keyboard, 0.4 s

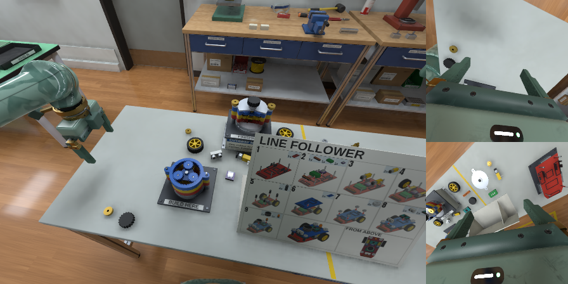R 515 199 339, 0 100 -1, 86 -1 -50, 110. L -341 418 346, 0 100 1, 7 -1 100, 110. Base. Head 0 50. Camera 567, 0 77 64, 100 0 0

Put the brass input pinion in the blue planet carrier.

B 18 -52 4.7
